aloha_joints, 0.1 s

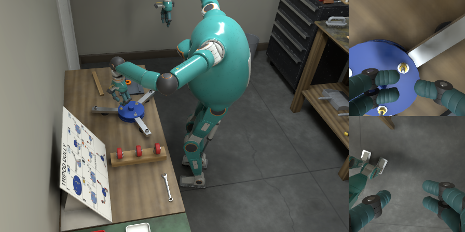R joints 71 97 -41 131 -69 96 -62, 307 -310 210, 0 0 -100, 47 -88 0, 40, tips 0 -29 145, 12 28 146, -12 28 146. L joints 65 81 -58 101 -89 85 6, 443 369 71, 0 -1 -100, 87 -49 0, 16, tips 0 17 129, 12 -16 130, -12 -16 131. Torso joints 482. Base. Camera 46 1694 1187, 6 -75 -66, -99 -13 5
[1.138, 1.405, -1.013, 1.770, -1.557, 1.481, 0.112, 0.13, 0.000, 0.017, 0.129, 0.012, -0.016, 0.130, -0.012, -0.016, 0.131, 1.230, 1.689, -0.714, 2.286, -1.198, 1.669, -1.083, 0.31, 0.000, -0.029, 0.145, 0.012, 0.028, 0.146, -0.012, 0.028, 0.146, 0.482, 0.000, 0.000, 0.000]

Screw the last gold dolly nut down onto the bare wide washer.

[1.189, 1.333, -1.011, 1.836, -1.572, 1.529, 0.182, 0.13, 0.000, 0.017, 0.129, 0.012, -0.016, 0.130, -0.012, -0.016, 0.130, 1.230, 1.689, -0.714, 2.285, -1.198, 1.669, -1.085, 0.31, 0.000, -0.029, 0.145, 0.012, 0.027, 0.146, -0.012, 0.028, 0.146, 0.482, 0.000, 0.000, 0.000]
